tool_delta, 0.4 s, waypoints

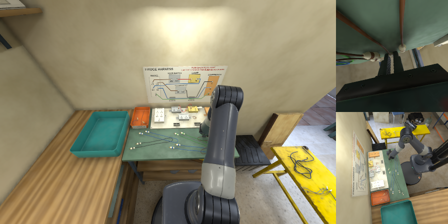R 420 713 435, 82 57 3, -3 0 100, 10. Base. Head 0 45. Camera 728, 0 71 71, 100 0 0

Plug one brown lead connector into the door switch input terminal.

R454504472507508506490 B500500500 E499500
